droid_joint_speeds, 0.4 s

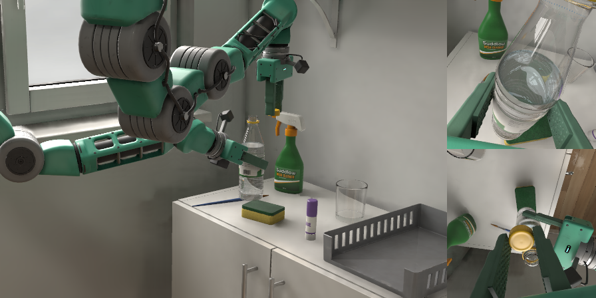R joints -8 35 59 15 126 141 -144, 614 -149 270, 0 0 -100, -99 -14 0, 30. L joints -34 2 26 72 145 45 14, 616 -102 138, 86 -27 -44, -30 -95 0, 60. Torso joints 403. Base. Camera -908 -1090 666, 78 56 -26, 59 -81 2

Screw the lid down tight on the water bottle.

[-0.12, 0.04, 0.03, -0.03, -0.06, 0.08, 0.04, 0.83, 0.00, 0.01, 0.00, -0.01, 0.00, 0.00, 0.00, 0.51, 0.000, 0.000, 0.000, 0.000]
